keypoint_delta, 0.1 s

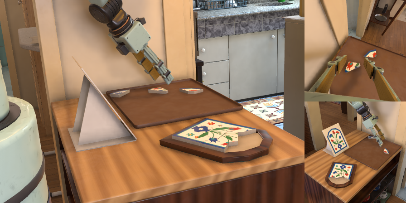R 3 368 1540, 48 81 34, 56 1 -83, 75. Camera 439, -2 29 96, 100 7 0

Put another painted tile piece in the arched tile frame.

R497508500504499499505496500
